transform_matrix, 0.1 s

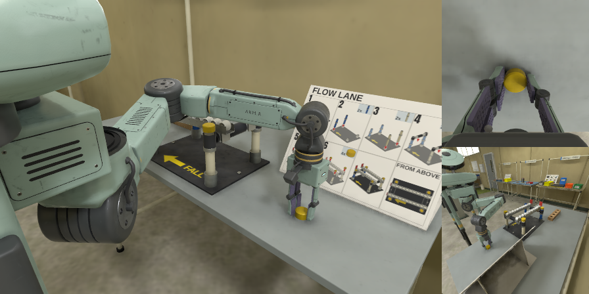R 681 -121 21, 0 0 -100, -3 -100 0, 34. Base. Camera 100 -402 485, 65 64 -42, 69 -72 -2
matrix: 0.999 -0.034 -0.002 0.681 -0.034 -0.999 -0.001 -0.121 -0.002 0.001 -1.000 0.021; gripper: 0.034
base: 0.000 0.000 0.000

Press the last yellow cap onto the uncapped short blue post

matrix: 0.999 -0.034 -0.003 0.681 -0.034 -0.999 -0.001 -0.121 -0.003 0.001 -1.000 0.032; gripper: 0.001
